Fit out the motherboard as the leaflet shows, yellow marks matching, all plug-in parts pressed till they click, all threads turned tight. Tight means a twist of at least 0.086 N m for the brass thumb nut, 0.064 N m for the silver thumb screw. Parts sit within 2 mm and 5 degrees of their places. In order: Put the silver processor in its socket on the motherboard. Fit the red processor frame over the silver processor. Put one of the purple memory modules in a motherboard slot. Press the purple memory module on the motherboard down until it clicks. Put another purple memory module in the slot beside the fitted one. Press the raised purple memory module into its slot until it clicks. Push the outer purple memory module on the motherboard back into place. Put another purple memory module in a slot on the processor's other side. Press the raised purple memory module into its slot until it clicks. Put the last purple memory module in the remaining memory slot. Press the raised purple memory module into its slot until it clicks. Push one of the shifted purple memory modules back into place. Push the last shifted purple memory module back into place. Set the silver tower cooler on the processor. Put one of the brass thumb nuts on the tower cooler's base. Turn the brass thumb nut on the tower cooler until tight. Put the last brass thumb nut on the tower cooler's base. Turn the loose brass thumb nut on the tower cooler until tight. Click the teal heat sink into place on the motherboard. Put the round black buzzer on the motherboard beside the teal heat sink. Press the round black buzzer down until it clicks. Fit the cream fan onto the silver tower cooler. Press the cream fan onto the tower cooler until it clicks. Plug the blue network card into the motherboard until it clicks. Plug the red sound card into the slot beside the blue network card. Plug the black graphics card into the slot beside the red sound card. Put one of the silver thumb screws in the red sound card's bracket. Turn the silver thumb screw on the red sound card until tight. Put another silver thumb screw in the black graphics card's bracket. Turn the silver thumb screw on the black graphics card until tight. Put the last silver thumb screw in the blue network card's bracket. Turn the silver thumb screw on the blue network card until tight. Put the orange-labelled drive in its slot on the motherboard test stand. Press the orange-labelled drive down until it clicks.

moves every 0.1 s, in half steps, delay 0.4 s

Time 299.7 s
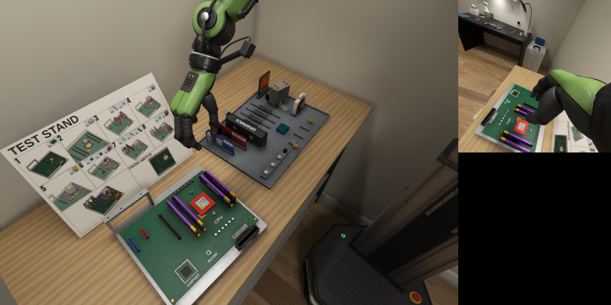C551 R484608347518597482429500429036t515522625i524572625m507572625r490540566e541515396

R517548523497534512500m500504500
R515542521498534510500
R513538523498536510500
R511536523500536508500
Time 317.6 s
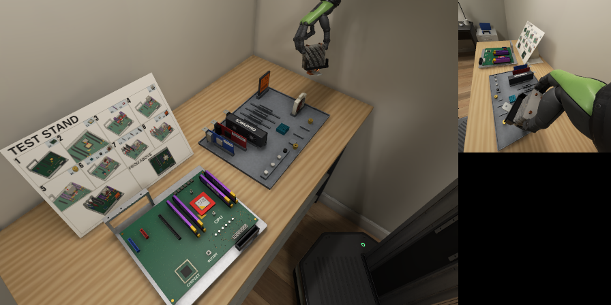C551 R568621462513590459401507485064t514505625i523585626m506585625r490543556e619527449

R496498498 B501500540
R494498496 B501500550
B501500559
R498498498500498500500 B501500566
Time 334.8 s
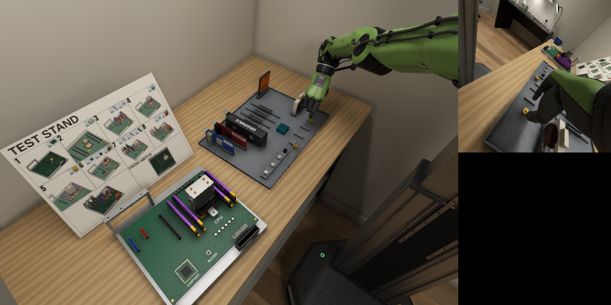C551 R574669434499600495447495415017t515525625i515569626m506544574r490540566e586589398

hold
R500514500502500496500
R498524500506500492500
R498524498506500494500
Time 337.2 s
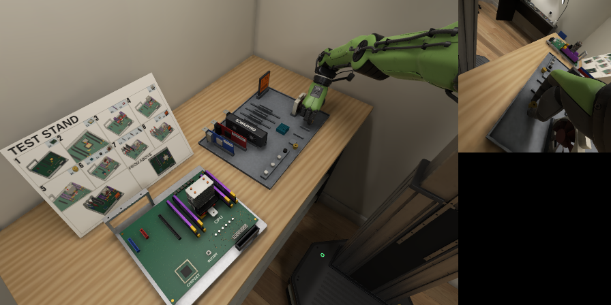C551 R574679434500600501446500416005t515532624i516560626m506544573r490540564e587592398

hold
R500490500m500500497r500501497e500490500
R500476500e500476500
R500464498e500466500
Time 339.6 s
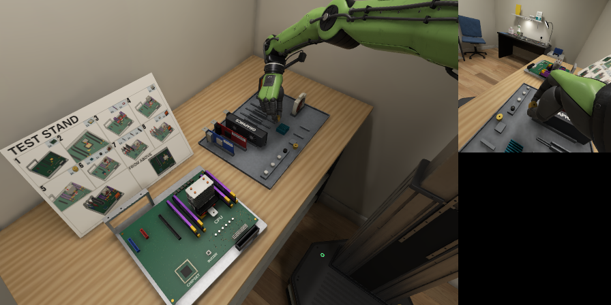C551 R534653411525592469449485415005t515532624i516559625m506545563r490543556e561572400

R412482450504498496500
R412482448508500498500
R413482446510502500500
R413482444510504502500
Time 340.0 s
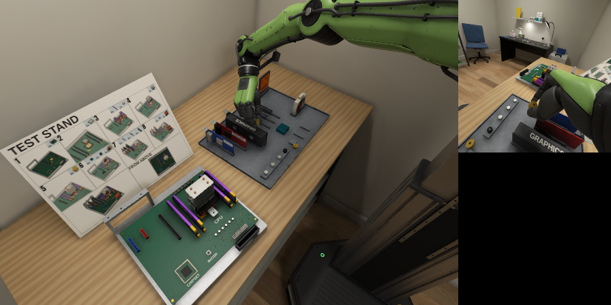C551 R518648402531590469452487414005t515532624i516559625m506545563r490543556e549568396

R415486444510506502500
R415488442512508503500
R417492436512510503500
R423494430512512503500
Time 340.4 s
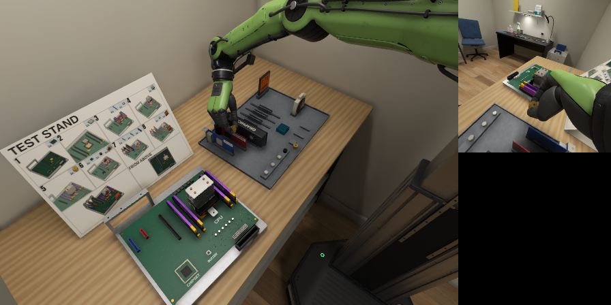C551 R497644389533591475451493413005t515532624i516559625m506545563r490543556e538563391

R432498425514516499500
R440504417514520497500
R458516414512522495500
R474526421512522497500
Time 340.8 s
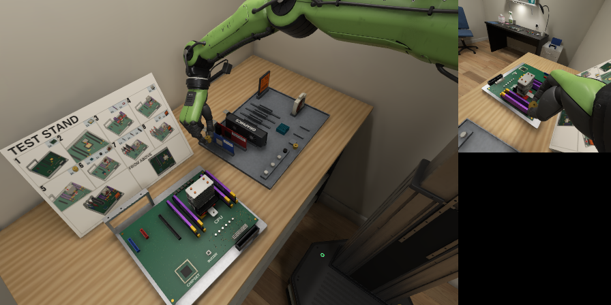C551 R479642376530593481446500416005t515532624i516559625m506545563r490543556e529557385

R491540447512520505500
R499550476513516513500
R504552492513514519500
R502548498515512521500
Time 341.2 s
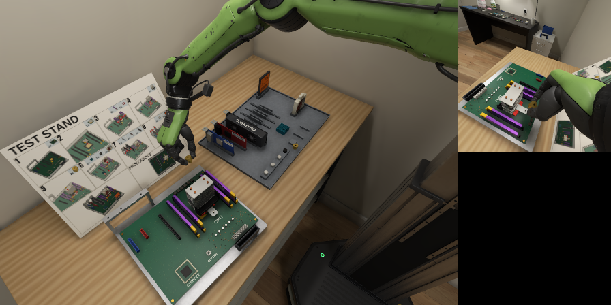C551 R468644359531594486435510425005t515532624i516559625m506545563r490543556e522551379

R502544498515512523500
R504542498513512525500
R506542500509512526500
R506542500505512528500
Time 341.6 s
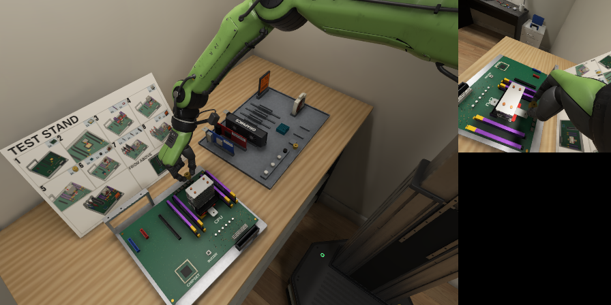C551 R468654353520598492425510435005t515532624i516559625m506545563r490543556e522551378

R504528500
R500512498500502506500
R498502498
hold
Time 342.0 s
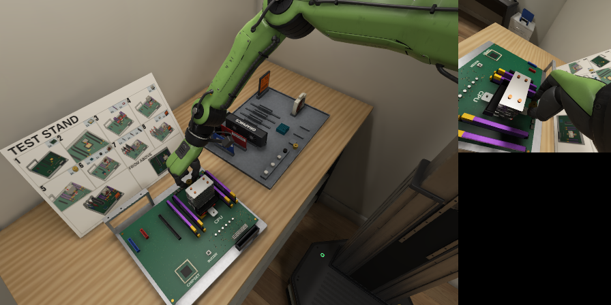C551 R468663354502600499418501442005t515532624i516559625m506545563r490543556e527556383

R500498500500502500500
R500498500498508500500
R500498500498516498500
R500498498498520498500
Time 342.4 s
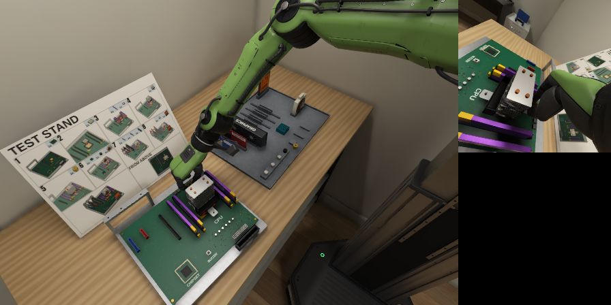C551 R468666353497600499417497444005t515532624i516559625m506545563r490543556e532563386

R500498498498520498500
R500498500498512498500
hold
hold
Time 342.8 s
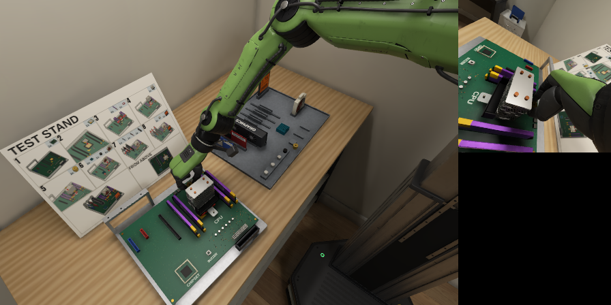C551 R468666353498600499413498451005t515532624i516559625m506545563r490543556e532562386

hold
R500500500502502500500
R502498500502504500500
R502498500
hold
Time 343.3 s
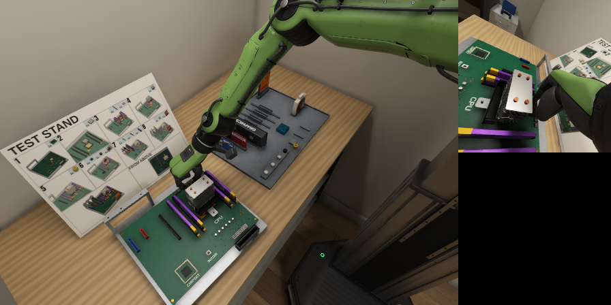C551 R468665353499600498410498457005t515532624i516559625m506545563r490543556e531562386

hold
R500500500
R500502500
hold
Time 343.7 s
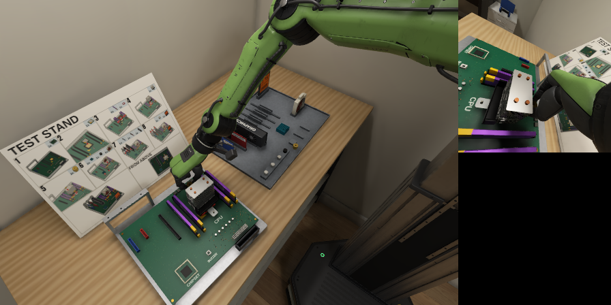C551 R468665353499600499409499458005t515532624i516559625m506545563r490543556e531561386

R500504500e496502498
R500508500e494504498
R500510498e496506498
R500508498e498506498
R500508500e498506500
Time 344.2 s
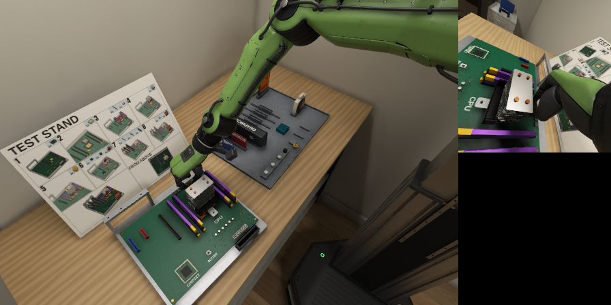C551 R468666354499600498409498459005t515532624i516559625m506545563r490543556e531561386

R500508500e498508500
R500508500e498506500
R500506500e498506500
R502506500e498504500
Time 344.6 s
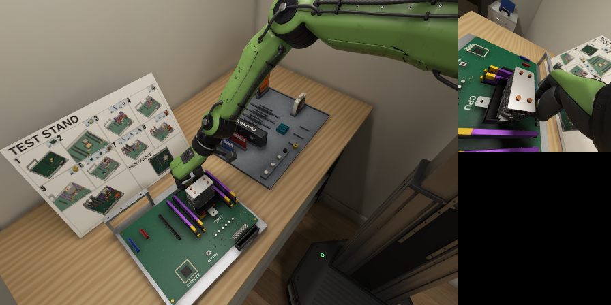C551 R468668354499600499409499459005t515532624i516559625m506545563r490543556e531563386

R502506500e498504500
Re498504500
hold
R500500500
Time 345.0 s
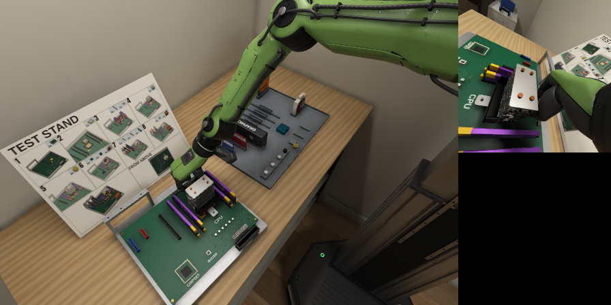C551 R468669354499600499409499459005t515532624i516559625m506545563r490543556e531565386

hold
hold
Rt501511497i502489497m500500501
Rt500500499i500500499m500500502r500500502
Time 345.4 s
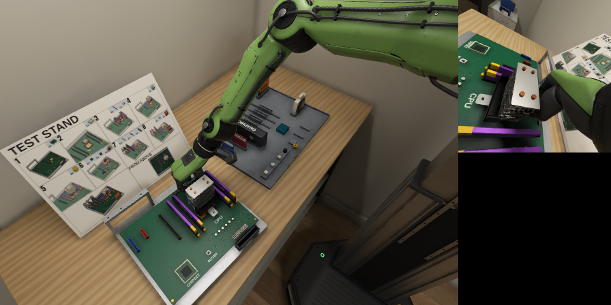C551 R468670354499600499409499458005t515532624i516559625m506545563r490543556e531565386

Rt500495500i500505500m500500503r500499502
Rt496496500i503504500r500499503
Rt492499500i508501500m500500502
Rt488504500i511496500m500500502r500500502
Rt490506500i510494500
Rt496507500i504493500m500500502r500500501
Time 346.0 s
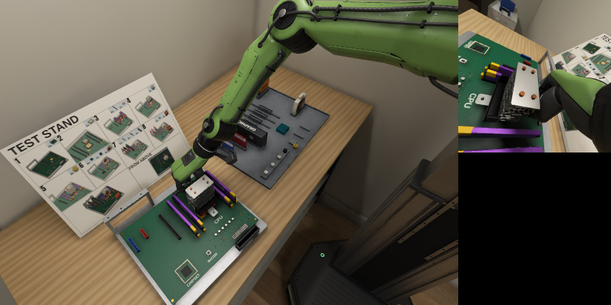C551 R468670354499600499409498458009t515529624i516562625m507545566r490542558e531566386

Rt504510499i498491498r500500501
Rt509512499i494488497
Rt511508499i494491497r500500501
hold
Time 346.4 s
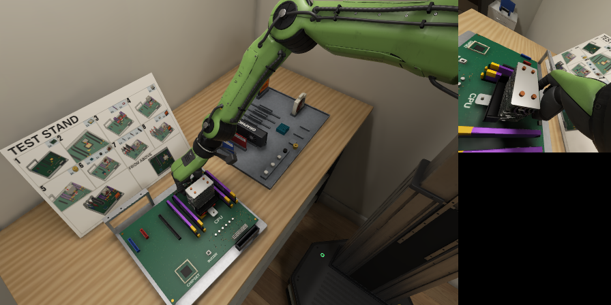C551 R468670354499600499409498458004t503532625i528559626m507545568r490542560e531566386

Rm500500501
Rt511508498i496491496
Rt511509497
Rt511510496i495490495r500500501
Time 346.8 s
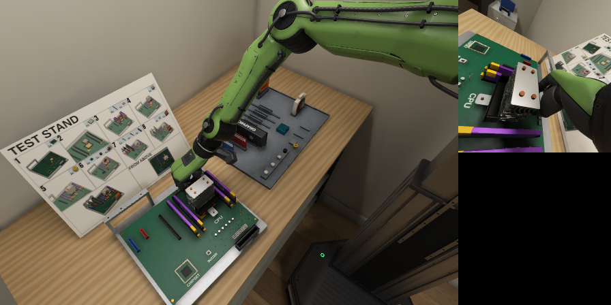C551 R468670354499600499409498459000t505536625i525555626m506545569r490542561e531566386

Rt510512496
Rt509513496i497488495
Ri499488496
Rt503500500i499500500
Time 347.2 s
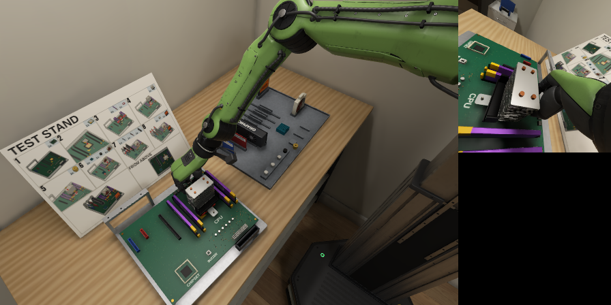C551 R468670354499600499409498458003t509533625i522558626m506545570r490542562e531566386

Rt502498500i500503500
Rt501496500i499505500
Rt499497499i500503499
Rt494499500i505501500
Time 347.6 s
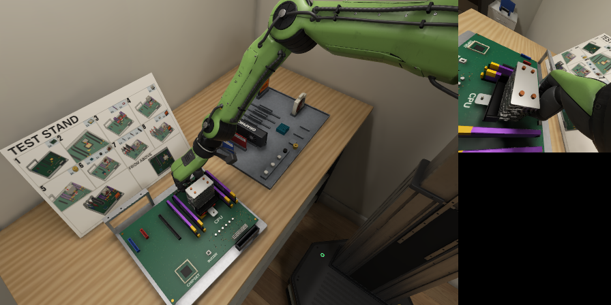C551 R468670354499600499409498458005t515532625i516559626m507545570r490542562e531566386

Rt488502500i510498500
Rt487506500i512495500
Rt492507500i508494500
Rt501509499i501492499
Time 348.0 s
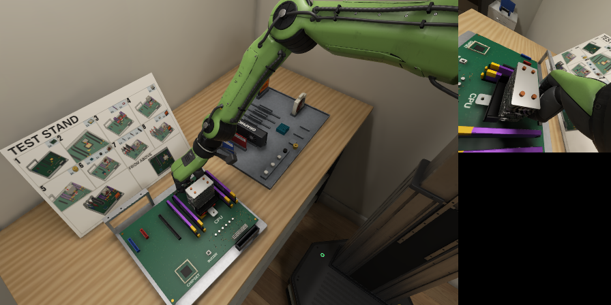C551 R468670354499600499409498458011t515528625i516563625m507545570r490542562e531566386

Rt508511498i495489497
Rt510512498i493487496
Rt510507499i495492497
Rt510507499
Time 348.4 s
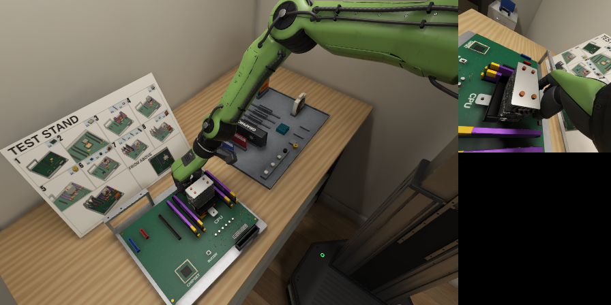C551 R468670354499600499409498458003t502534625i529558626m507545570r490542562e531566386

Rt511508498
R500500500i496491496
Rt510510497i495490496
Rt510511496
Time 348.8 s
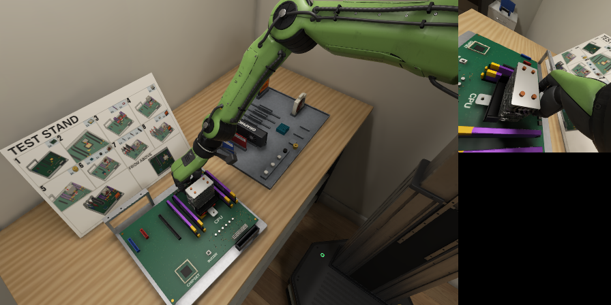C551 R468670354499600499409498458000t506536625i524556626m507545570r490542562e531566386

Rt510512496i497489496
Ri498488496
Rt508514496
Rt503500500i499502500
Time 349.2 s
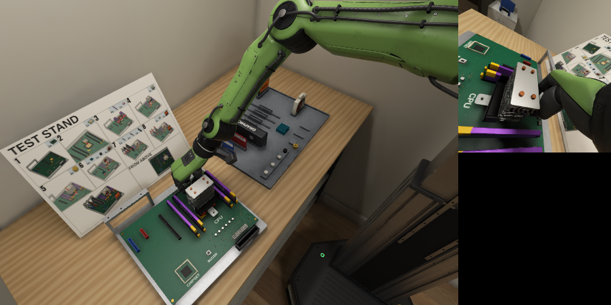C551 R468670354499600499409498458003t510533625i520558626m507545570r490542562e531566386

Rt501497499i499505499
Rt500496499
Rt496498500i503503500
Rt491501500i509500500
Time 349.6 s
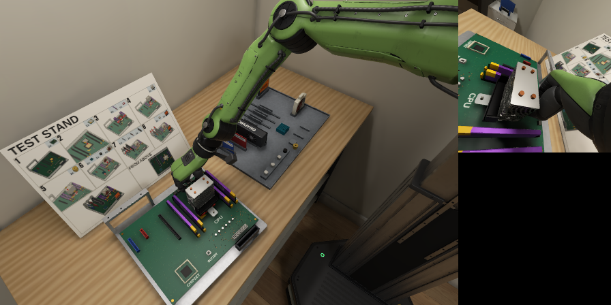C551 R468670354499600499409498458005t515532625i516559626m507545570r490542562e531566386

Rt487505500i512496500
Rt489506500i510494500
Rt497508500i503493500
Rt505510499i497490498
